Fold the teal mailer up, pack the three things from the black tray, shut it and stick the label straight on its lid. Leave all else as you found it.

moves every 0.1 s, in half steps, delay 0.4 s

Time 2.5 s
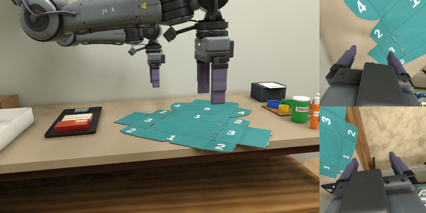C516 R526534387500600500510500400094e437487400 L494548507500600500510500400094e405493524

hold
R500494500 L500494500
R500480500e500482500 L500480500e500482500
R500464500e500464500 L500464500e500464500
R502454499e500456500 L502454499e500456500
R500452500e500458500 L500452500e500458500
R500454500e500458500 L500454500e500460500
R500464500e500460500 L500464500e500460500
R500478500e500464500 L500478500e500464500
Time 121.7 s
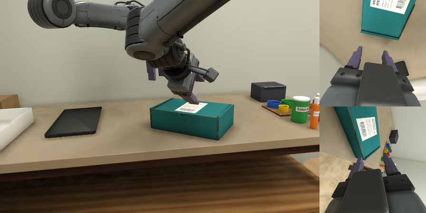C516 R525538424544558569531418549059e534468321 L497537482504600506446507416061e430479426

hold
hold
hold
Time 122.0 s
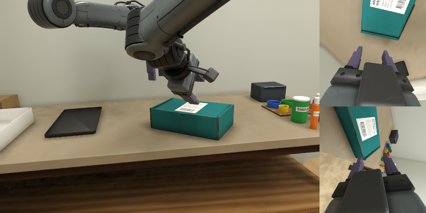C516 R525538424544558569531418549059e534468321 L497537482504600506446507416061e430479426

done
